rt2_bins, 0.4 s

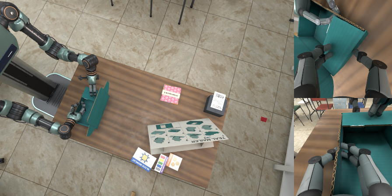R 499 3 39, -18 85 -50, 98 20 -1, 0, tips 0 -13 144, 12 0 144, -12 0 144. L 544 111 79, 12 -52 -85, -52 70 -50, 52, tips 0 34 145, 12 -35 146, -12 -34 146. Base. Camera 1028 -61 1327, -11 22 -97, 90 43 -1

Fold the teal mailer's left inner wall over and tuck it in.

0 128 128 128 128 128 128 255 128 128 128 128 128 128 128 128 128 135 122 113 177 126 67 155 128 135 130 128 126 129 128 123 130 128 128 128
